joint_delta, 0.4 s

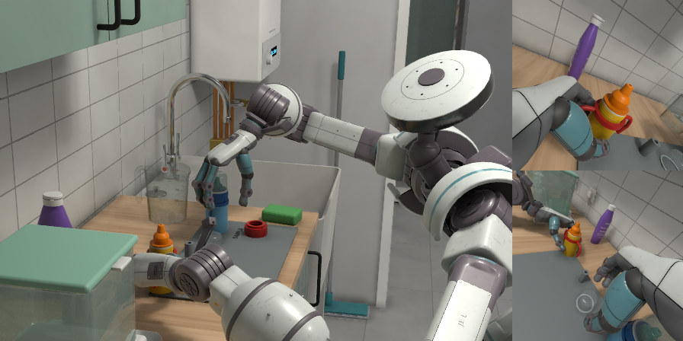R joints 129 55 -69 131 -103 77 -123, 621 -83 133, 1 14 -99, 92 38 7, 68, tips 21 14 153, 34 103 155, 9 102 154. L joints 83 55 -37 110 89 -47 52, 762 138 48, -9 -85 -52, -100 10 1, 50, tips 22 -22 153, 29 -92 155, 6 -93 155. Torso joints 275. Base. Camera 658 1563 712, -6 -95 -29, -100 6 2

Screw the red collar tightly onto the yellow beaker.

R458625533541612452253503t500498500i500501500m500501500 L500499499498500499499485t501466492i500520496m500513497
